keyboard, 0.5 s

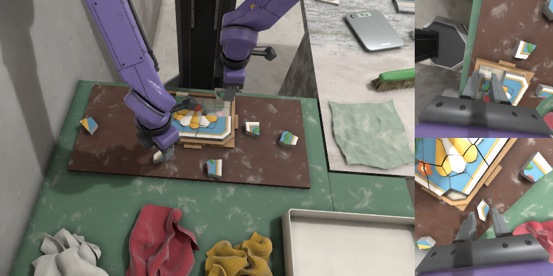R -84 640 311, 0 100 1, 71 0 -70, 37. L 89 625 483, 0 100 0, 1 0 -100, 27. Camera 704, 4 88 47, 100 -5 0

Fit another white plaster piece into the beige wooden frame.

R> f13 e1 L> f16 s1 x9
